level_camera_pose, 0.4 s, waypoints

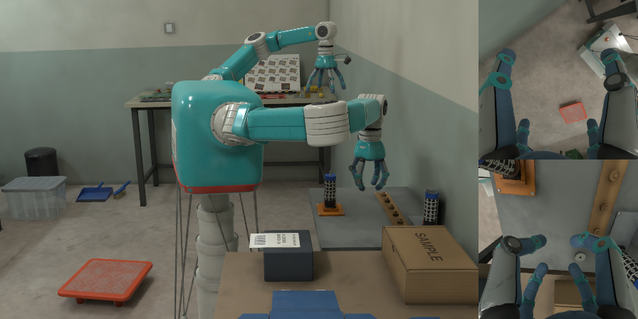R 338 463 1326, -1 100 0, 72 1 -69, 45, tips 0 -29 123, 29 0 123, 0 29 123, -30 0 123. L 324 288 1962, 0 100 0, 19 0 -98, 126, tips 0 73 123, 73 0 123, 0 -73 123, -73 0 123. Base. Camera 583, -1 28 96, 100 4 0
R584616581499600500572501431045t500500500i500500500m500500500r500500500 L581572740500600500519500402126t500500500i500500500m500500500r500500500 B500500500

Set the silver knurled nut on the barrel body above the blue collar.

R598629563499600499576500435045i501500501 L581572741500600500519500402126
